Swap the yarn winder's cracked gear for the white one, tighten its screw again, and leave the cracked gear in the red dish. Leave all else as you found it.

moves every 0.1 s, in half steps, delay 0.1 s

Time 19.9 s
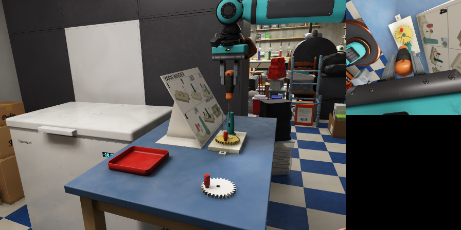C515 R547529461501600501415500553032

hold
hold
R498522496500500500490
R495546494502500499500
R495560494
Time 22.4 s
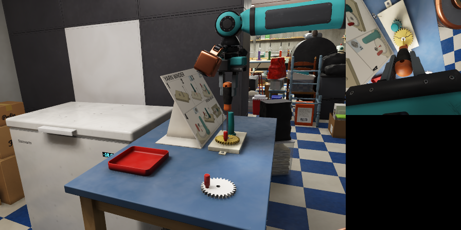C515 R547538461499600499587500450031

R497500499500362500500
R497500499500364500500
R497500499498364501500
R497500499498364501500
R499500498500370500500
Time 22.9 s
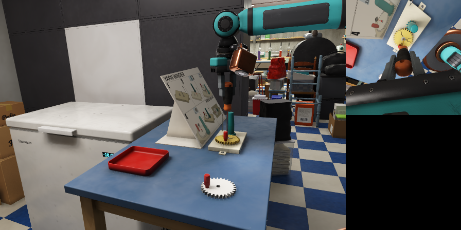C515 R546538461501600499585500552031

R499500498500406500500
R501500497500448500500
hold
hold
hold
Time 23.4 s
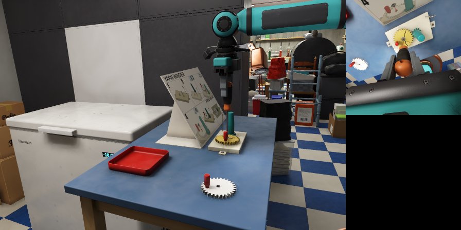C515 R546538461502600499557500582031

hold
R503490501499546503500
R504482500499592503500
R505480502499630503500
R507484501499642503500
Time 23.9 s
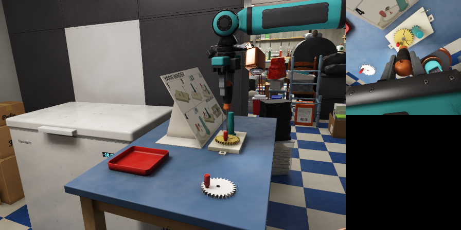C515 R546537461501600499578500563031

R507492501498644501500
R507496501498646501500
R506496499500646500500
R506496499500646500500
R505496498500646500500
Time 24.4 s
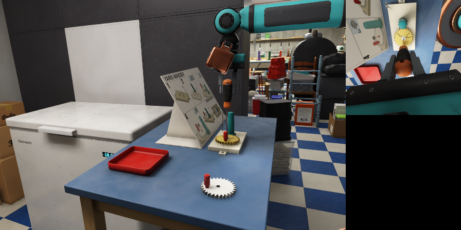C515 R547536461499600498594500465031

R505498498500646500500
R505498498501644502500
R505496496501642502500
R505496496501640502500
R502496495500640500500
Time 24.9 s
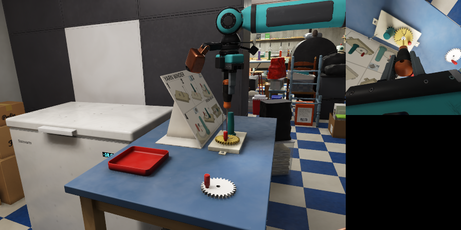C515 R547536461498600500519500402031

R502498495500638500500
R500498496500638500500
R500496496500638500500
R501496497500640500500
R501496497500642500500
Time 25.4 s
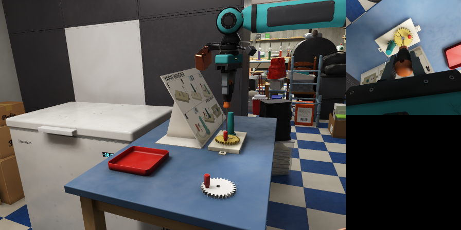C515 R547536460499600501429500430031

R499498498500644500500
R499500498500644500500
R497502499498646501500
R498506501498646501500
R498512501498646501500
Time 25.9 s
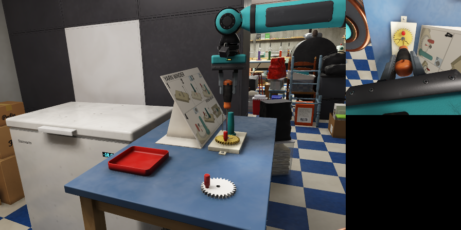C515 R546537460499600501406499535031

R501514502499588498500
R504508498499498498500
R504508498499418498500
R506508499499374498500
R506508499502358499500
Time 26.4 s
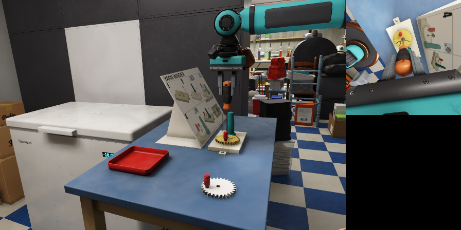C515 R546538460500600501411499545031

R509508500502352499500
R507508501503352501500
R507508501503354501500
R505508502503356501500
R503508503503358501500
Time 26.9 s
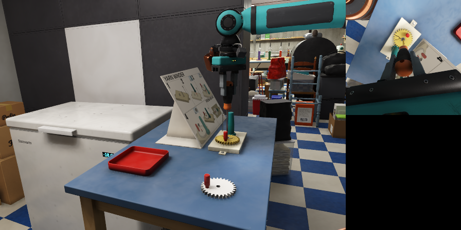C515 R547538460499600500420499439031

R504508505503358501500
R502508505503358501500
R502508505502358504500
R502508504502358504500
R500508504502358504500
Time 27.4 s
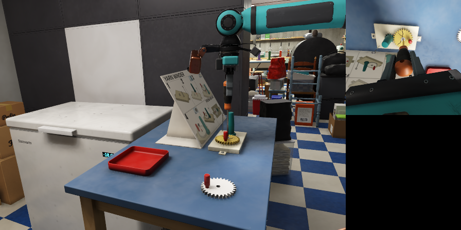C515 R548538461499600499497499400031

R500508504502356504500
R497508503502354504500
R497508503500352504500
R495508502499350503500
R495508502499350503500
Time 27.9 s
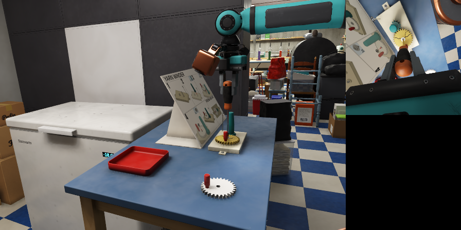C515 R547538461500600499589500454031

R496508500499350503500
R497508497499352503500
R497508497499352503500
R497508497499352503500
R497508497498364501500
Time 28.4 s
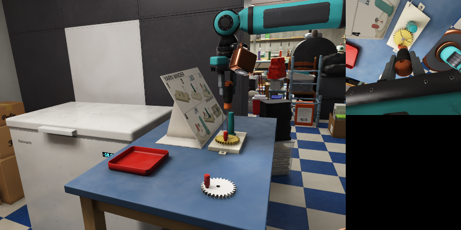C515 R546537462501600500590499544031

R498508496498406501500
R498508496498450501500
hold
R501508497
hold
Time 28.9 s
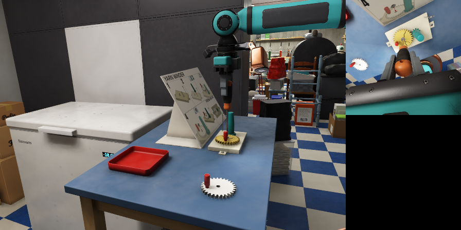C515 R546537461501600500557499582031

hold
R502500499498530501500
R504490498497576503500
R504486500497616503500
R506486499499638503500
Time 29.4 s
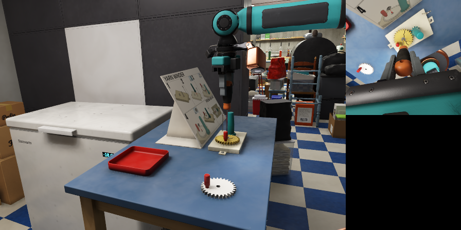C515 R546537461500600499580500560031

R507490501498644501500
R507494501498646501500
R507496501498646501500
R508496499500646500500
R507496497500646500500
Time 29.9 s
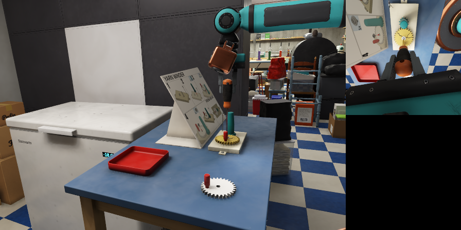C515 R547536461499600498596500471031

R505496498500646500500
R505496498501646502500
R505498496500646500500
R505498496500644500500
R503498497500642500500
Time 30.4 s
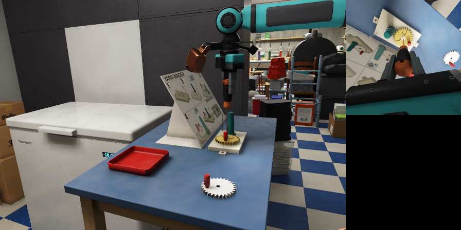C515 R547536461499600499514500401031

R501496497500640500500
R500496496500640500500
R500496496500642500500
R500498496500644500500
R501498497500644500500
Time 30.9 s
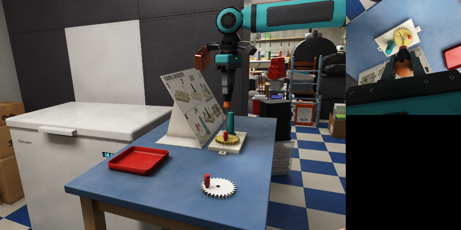C515 R547536460499600500431499428031

R499496498500644500500
R499498498500646500500
R499500498499646498500
R500506500499646498500
R498514501499646498500
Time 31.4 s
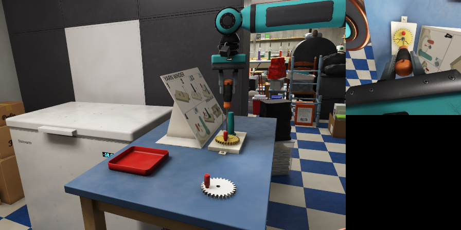C515 R546536460500600501403499522031

R500514500500596500500
R502510499500508500500
R504502498500426500500
R504502500500376500500
R506502499500358500500
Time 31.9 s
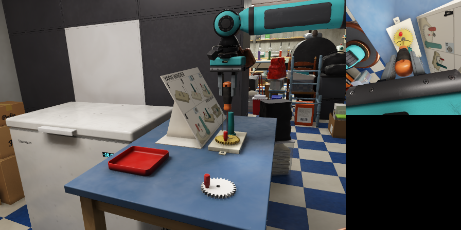C515 R546538460501600501407500538031

R506502499501354502500
R507502501501352502500
R507502501501352502500
R505502502501352502500
R505502502501354502500
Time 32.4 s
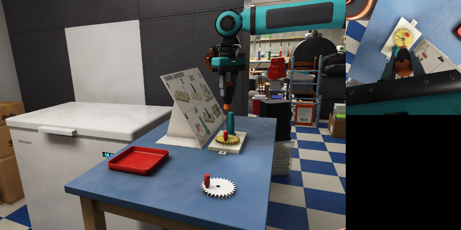C515 R547538460500600501414500449031

R503502503501356502500
R503502503501358502500
R502502504501358502500
R502502504501358502500
R502502504501358502500
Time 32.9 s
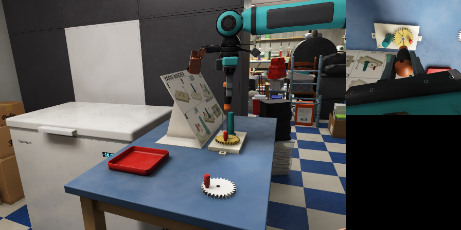C515 R547538461499600500497500400031

R500502504499356503500
R500502504499354503500
R499502503501352502500
R498502501501352502500
R498502501501352502500
